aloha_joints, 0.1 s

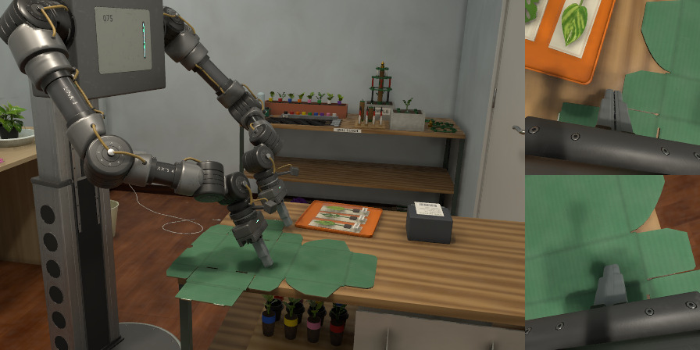R joints 37 8 -61 64 -27 -55 75, 597 -46 781, 45 9 -89, 18 -98 0, 0. L joints 37 29 -67 86 -41 -62 114, 541 208 792, 45 9 -89, 18 -98 0, 0. Torso joints 865. Base. Camera 1110 -1116 1350, -43 86 -28, 89 45 2
[0.641, 0.501, -1.168, 1.509, -0.721, -1.081, 1.991, 0.00, 0.652, 0.132, -1.057, 1.119, -0.472, -0.959, 1.301, 0.00, 0.865, 0.000, 0.000, 0.000]

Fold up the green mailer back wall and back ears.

[0.654, 0.483, -1.228, 1.430, -0.611, -1.033, 1.935, 0.05, 0.654, 0.124, -1.085, 1.078, -0.432, -0.926, 1.283, 0.00, 0.865, 0.000, 0.000, 0.000]
